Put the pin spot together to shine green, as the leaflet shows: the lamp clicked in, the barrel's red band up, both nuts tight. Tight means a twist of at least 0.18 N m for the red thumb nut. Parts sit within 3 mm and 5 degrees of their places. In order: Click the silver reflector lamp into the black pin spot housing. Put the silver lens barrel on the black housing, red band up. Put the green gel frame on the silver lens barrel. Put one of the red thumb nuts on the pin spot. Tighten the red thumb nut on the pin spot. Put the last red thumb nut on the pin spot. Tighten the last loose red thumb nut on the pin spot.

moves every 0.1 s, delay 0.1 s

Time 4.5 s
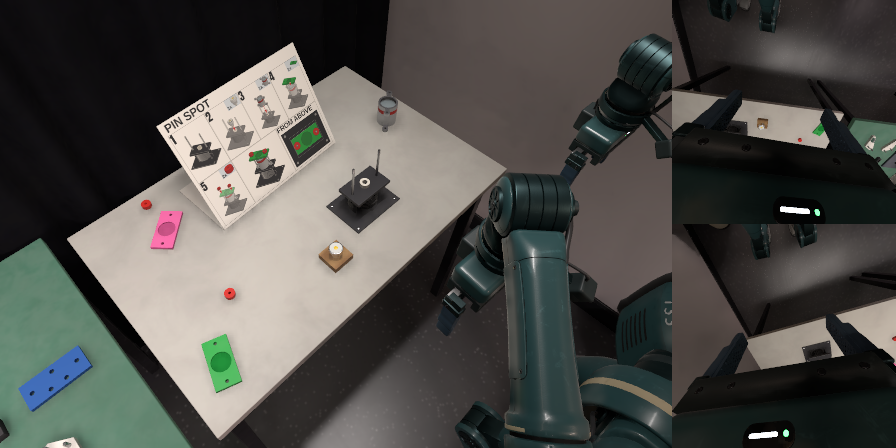C556 R600646375500600499424499435110e660621410 L546641316500600501424500435110e544612245

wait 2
L499500498500499500500
L496500496501497500500
L494500494502494500500
L492500491502492499500e503504489
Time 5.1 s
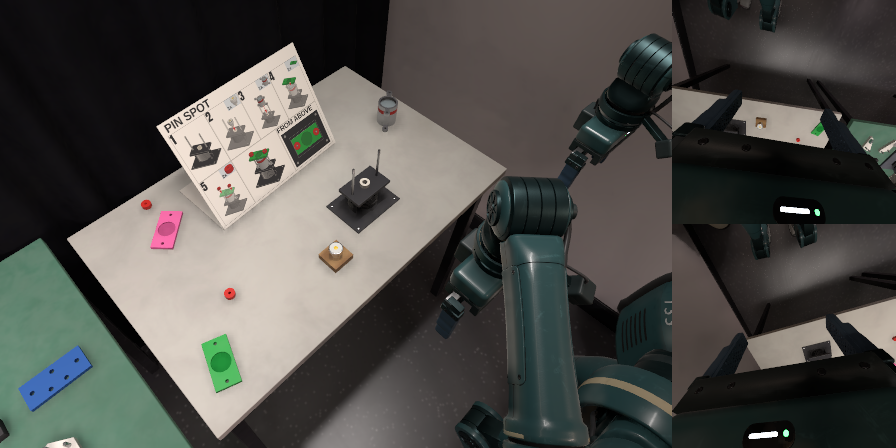C556 R600646375500600499424499435110e660621410 L544641315500600502427501431110e544613243

L490500489502490499500e504505486
L489500487503488499500e503508484
L488501484504487498500e503511482
L486503482504485497500e502514481
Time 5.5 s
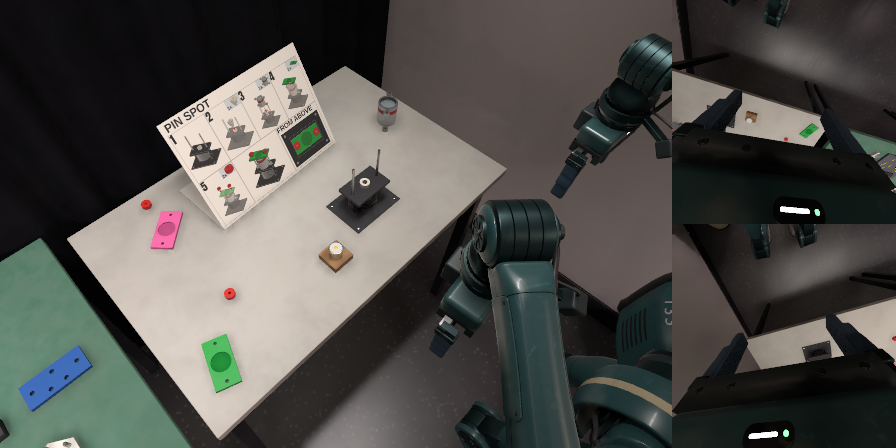C556 R600646375500600499424499435110e660621410 L540641309502600507440507420110e546616236

L486505482504484497500e502517481
L486507482505483496500e502519481
L486509481505483495500e501522480
L486511482505483494500e499524482
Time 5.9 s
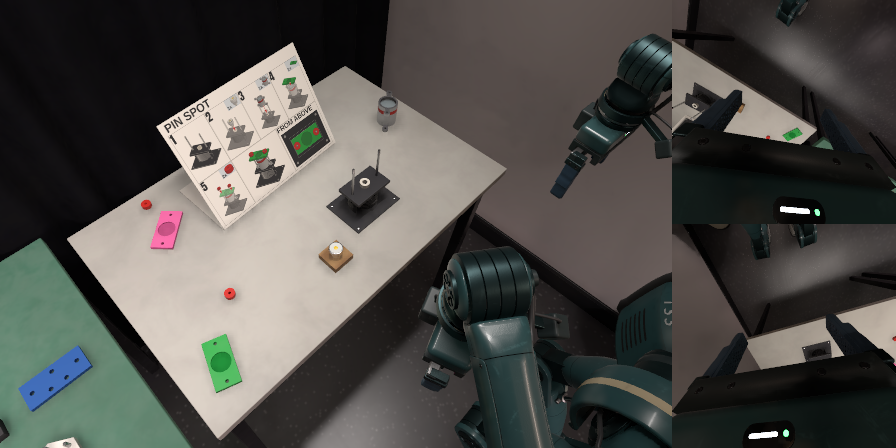C556 R600646375500600499424499435110e660621410 L533644301505599515462516409110e546625228

L487514484505483493500e498527484
L488516487505483492500e497528487
L490518490504484491500e495530490
L492520495503485490500e492532494
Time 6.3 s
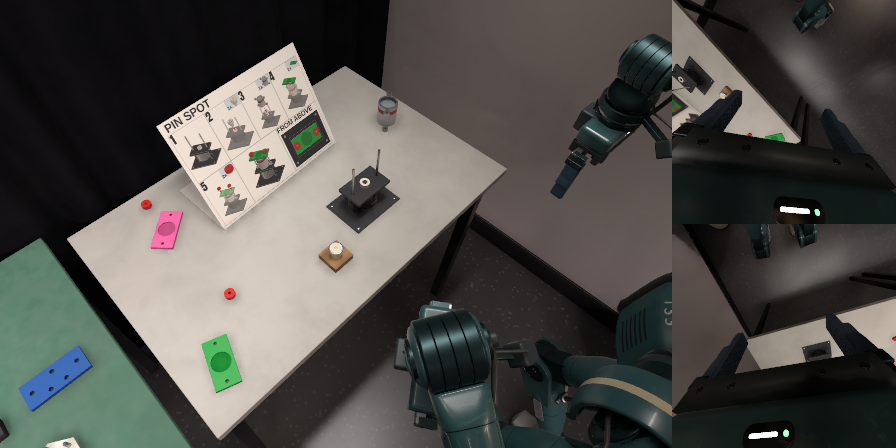C556 R600646375500600499424499435110e660621410 L528650295512596525489527404110e544638222

L493522500503487489500e490533498
L495521505502488490500e490530501
L497520509501490490500e487528507
L500520514500492490500e485527511
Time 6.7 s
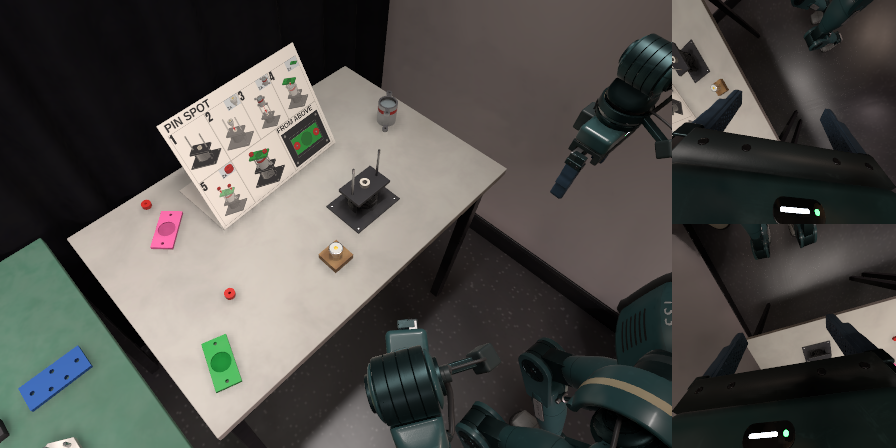C556 R600646375500600499424499435110e660621410 L526659296522592532511530405110e540651223

L502518519499493491500
L504516522497494493500e483522520
Re500498500 L506513525496495494500e483515523
L508510527496496495500e483510525
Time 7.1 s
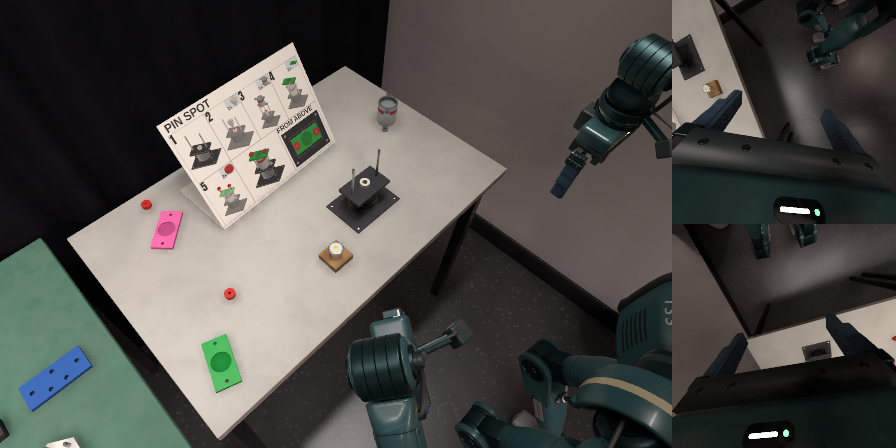C556 R600645375500600499424499435110e660621410 L527666304530590532522526406110e534659229

Re500500499 L510507530494497497500e482506530
L511506529493498499500e483500530
Re500499499 L511503526493498501500e487496528
Re500500499 L511502524493497502500e488492528
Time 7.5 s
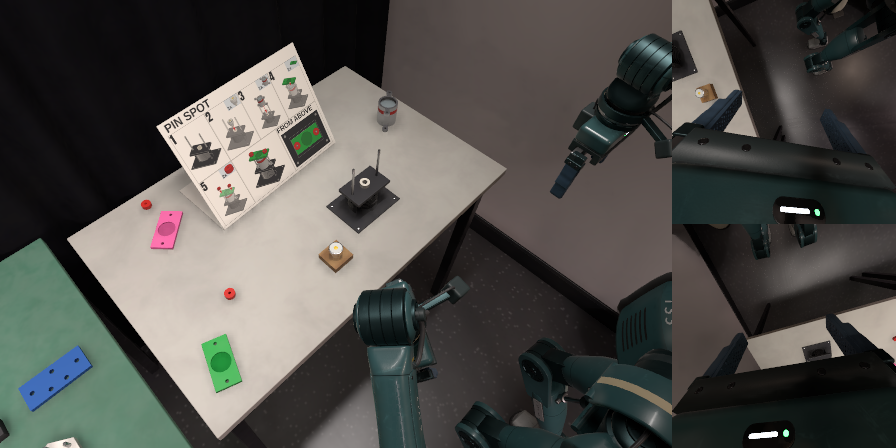C556 R600646375500600499424499435110e660621410 L531669316532591525527516405110e527662240

Re500500499 L511500523492497504500e490488527
L510499521492497505500e492486525
L510497518493497507500e494483524
L508497515494497507500e496483522
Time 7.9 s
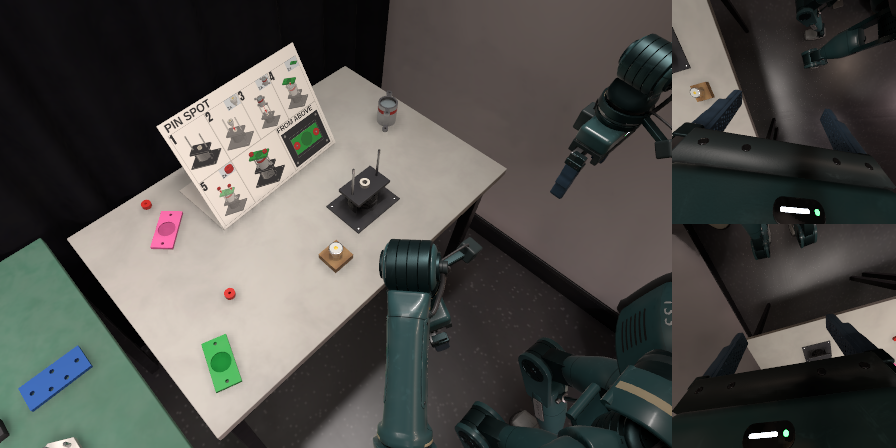C556 R600646375500600499424500435110e660621410 L536669326524596514531506405110e522655255

L507497513494496508500e498480519
L506497512494496508500e499480517
L505496510495496508500e500482515
L503496507496496507500e502482512
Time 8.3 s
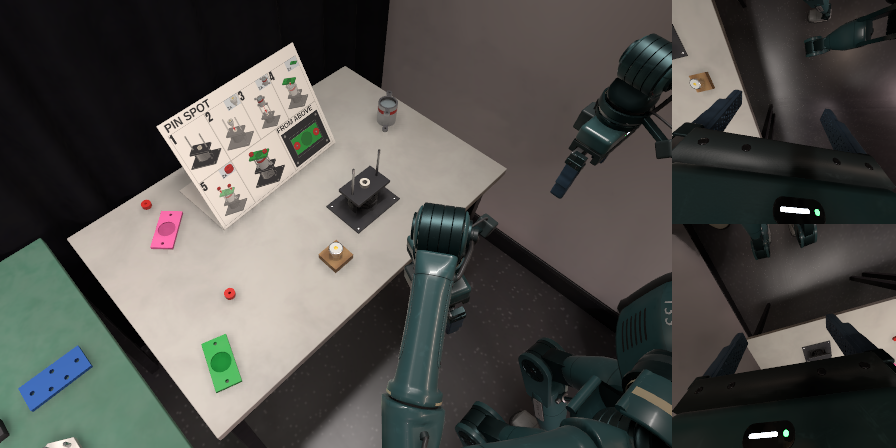C556 R600646375500600499424499435110e660620410 L539667332512599506536501407110e521647263

L502497505496496507500e502485510
L502497505497497506500e502487509
L501497504498497505500e502489507
L500498502498498504500e501493504
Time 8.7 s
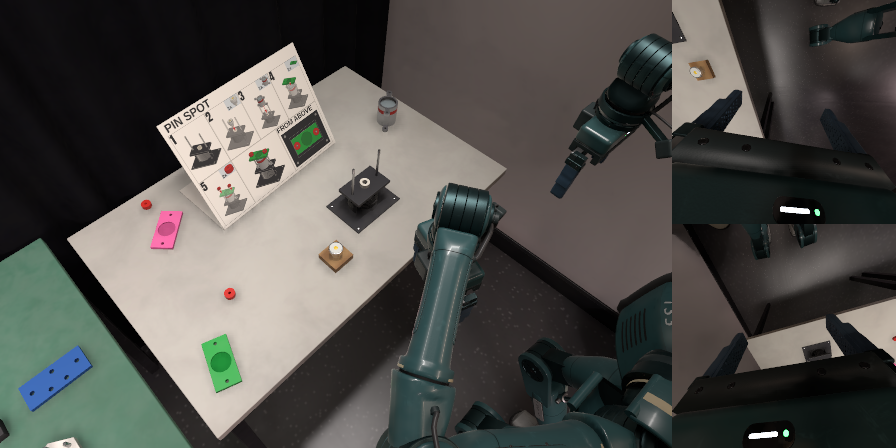C556 R600646375500600499424499435110e660621410 L540666334503600501541500409110e522641266

L500499501499498503500
hold
hold
hold
B502500500
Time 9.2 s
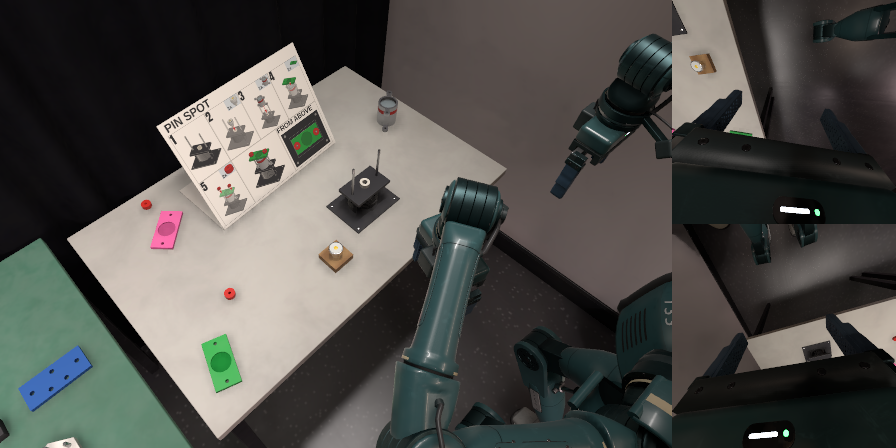C556 R600646375500600499424499435110e660621410 L540666334500600500543500410110e522640267

B508499502
B519498506
B530497509
B541497512
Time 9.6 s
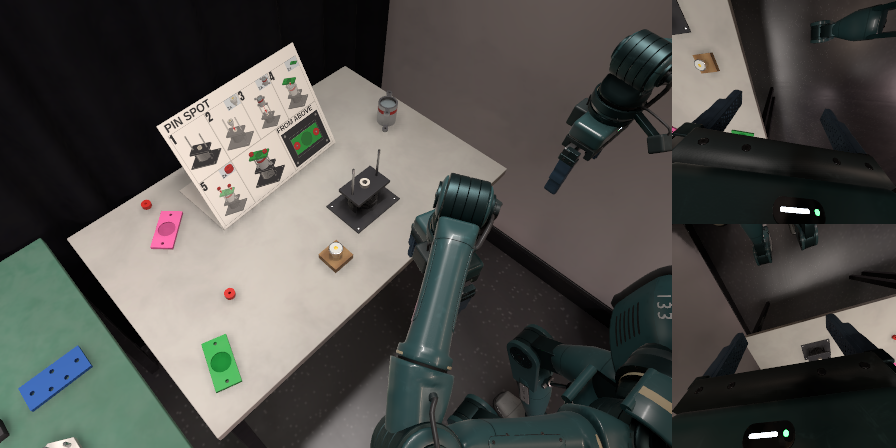C556 R595645380500600500425499434110e654621416 L535666338500600501544501410110e519640271

B550496515
B557495517
B562495518
B566495519
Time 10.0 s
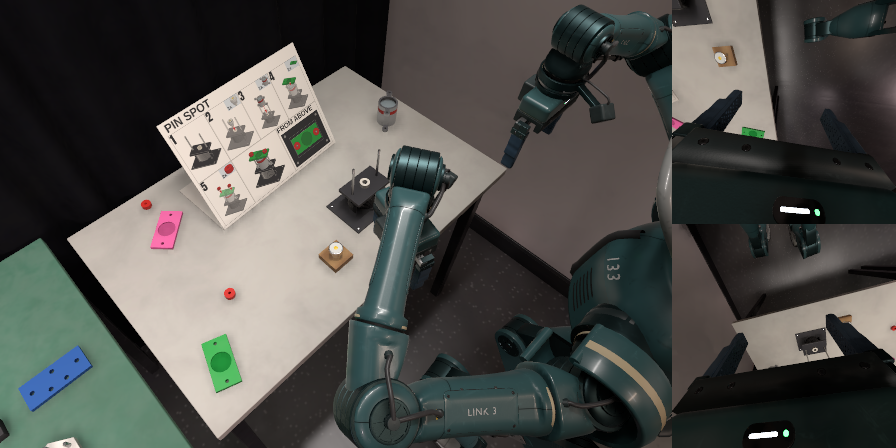C556 R577646396500600499428499430110e635621436 L520666352500600501548501412110e506640284

B566495520
B566495520
B562495519
B558495517
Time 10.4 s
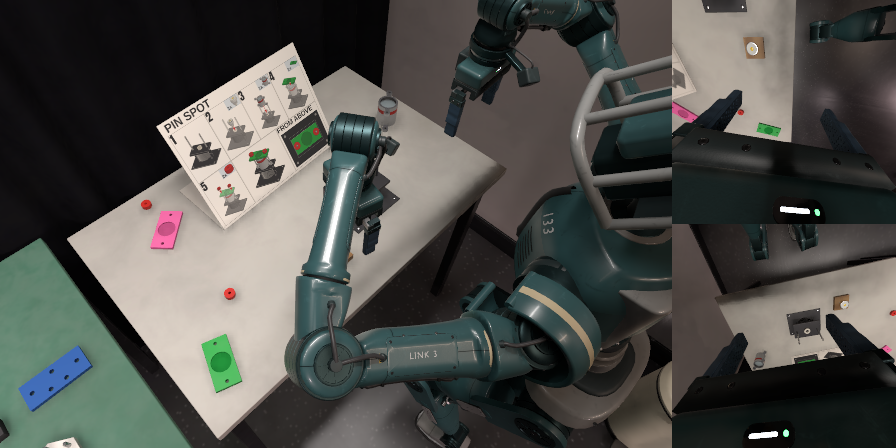C556 R554646415500600499432499426110e610621457 L500666367500600500553500415110e491640299

B552496515
B544496513
B534497510
B525498507
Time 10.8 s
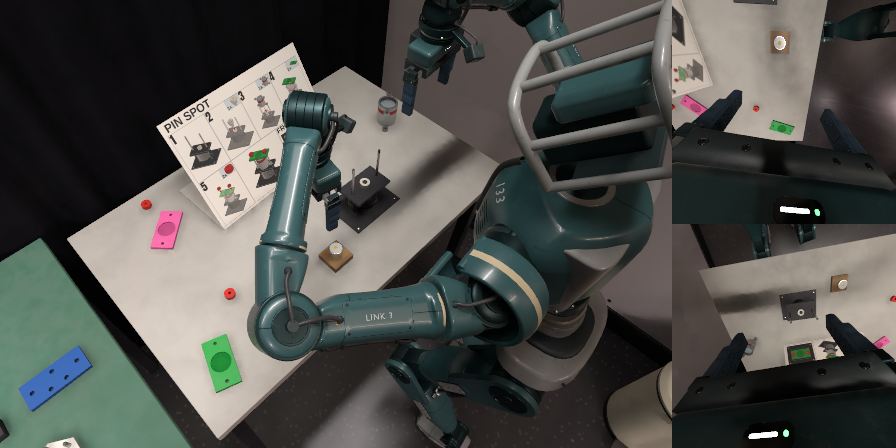C556 R538646427500600499435499424110e592621472 L486666377500600500557500418110e480640308

B513499504
L501499499
hold
hold
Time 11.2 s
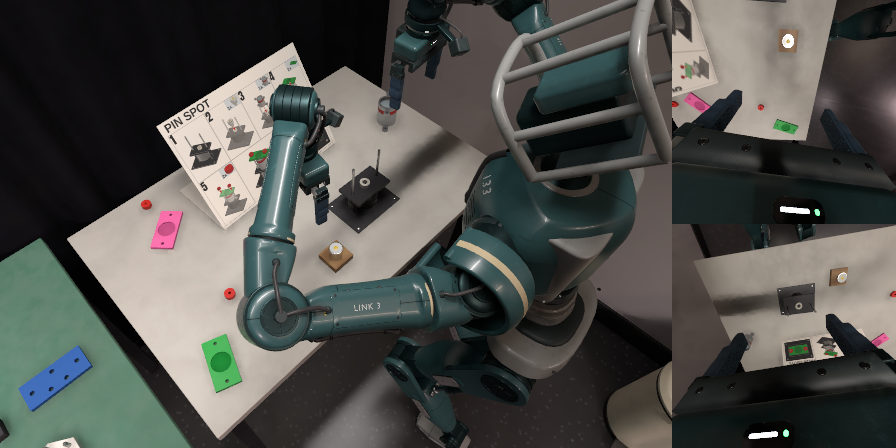C556 R536646429500600499436499423110e589621474 L484666378500600500557500418110e478640310

hold
hold
hold
hold
R500505506500502500476e507498503 L502507502500499500460e501498498
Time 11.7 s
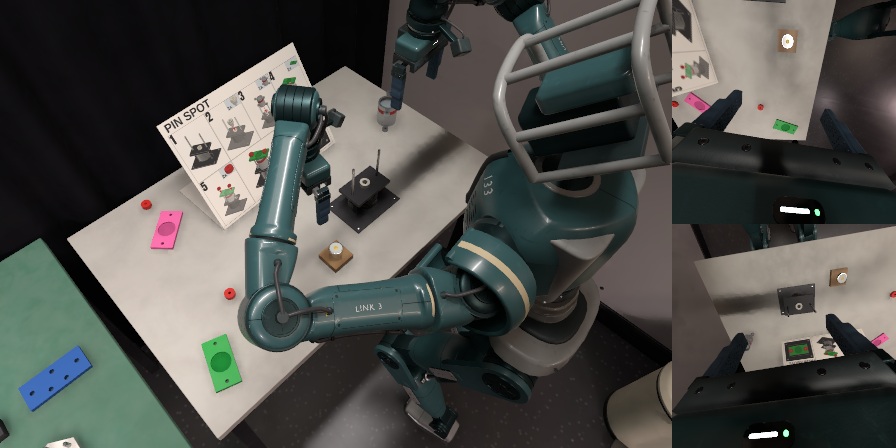C556 R536646429500600499436499423110e589621474 L483666379500600500557500418110e478640310

R500512514500505500500e514496506 L504516503500499500460e502498497
R500520525500508500500e523495508 L508528506500498500460e500503498
R500527533500511500500e527496510 L511537508500496500462e497509501
R499531539500513500500e524504513 L512544509500496500500e496513503
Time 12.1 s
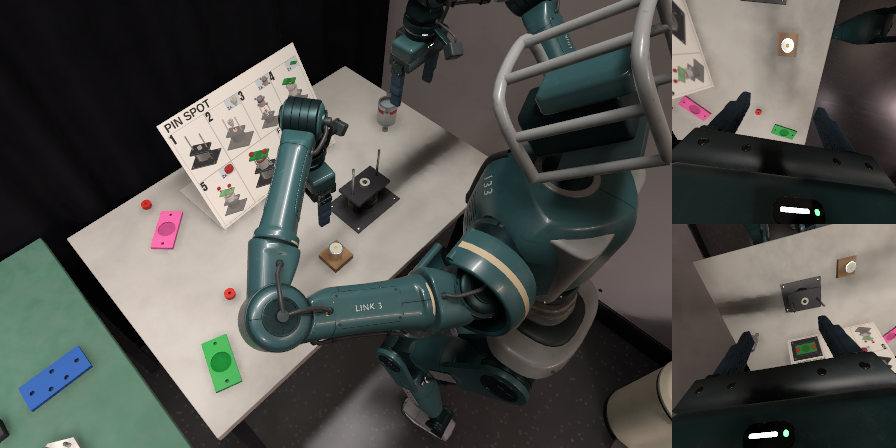C556 R536654439500600500427500431086e598619477 L487677381500600500560500420080e477641309

R499533541500514500500e519514516 L513547510500496500500e495514505
R499534542500515500500e516519517 L513549510500496500500e495514508
R500534542500514500500e513519515 L513547510501495500500e495516510
R500534542500514500500 L514547510501495500500e494520512
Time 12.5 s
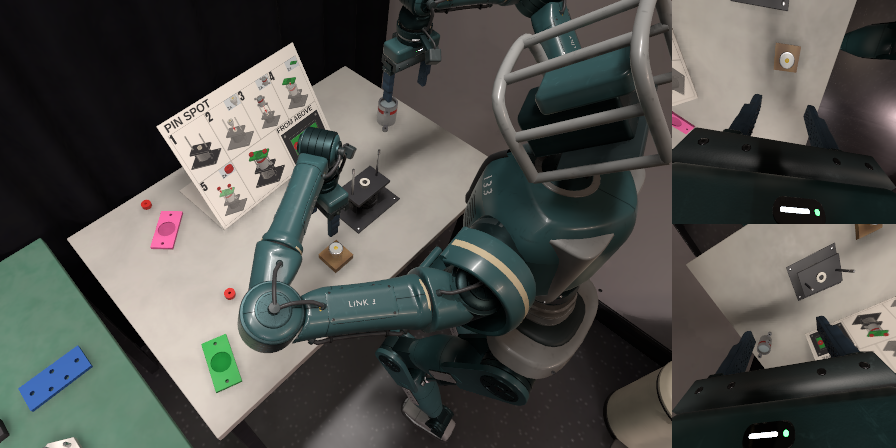C556 R535668457500600499415500448086e605626484 L492698385500600500566500425060e475648313

R499534542500514500500 L513546510500496500500
R499533542500515500500 L511543509500497500500
R499533542501515500500 L509539507501497500500
R500534543501514500500 L506531504
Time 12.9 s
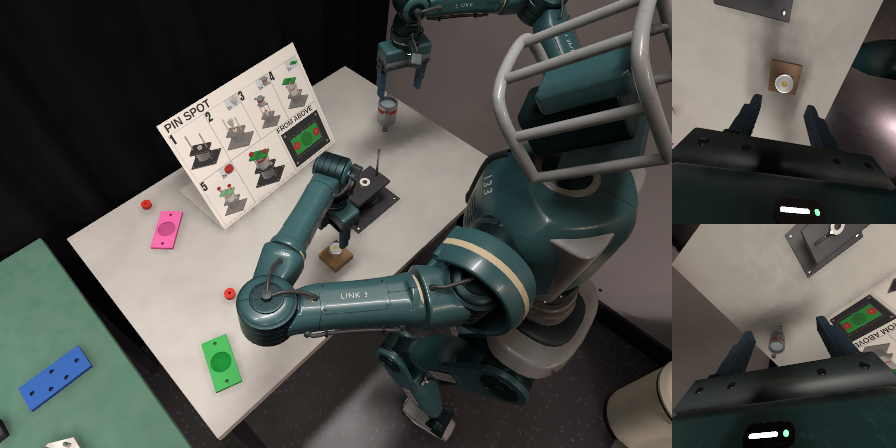C556 R535683475500600499405500468086e610634489 L497717389499600500570500428060e473656319

R499534542500514500500 L503521502
R499534543500515500500 L501511500
R499534542501514500500
R499534542501514501500
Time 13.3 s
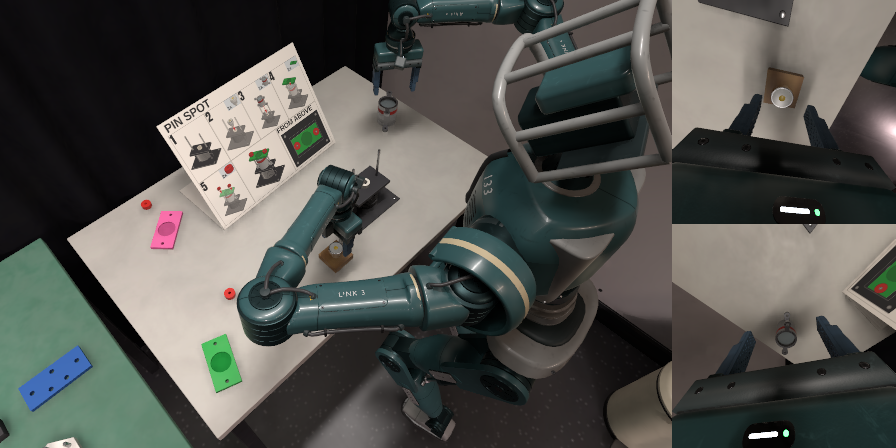C556 R535698494501600499401500489086e610642491 L498723390499600500570501429060e473658320

R500534541501514501500
R500533538501513500500
R499531531500510500500
R499526520500507500500
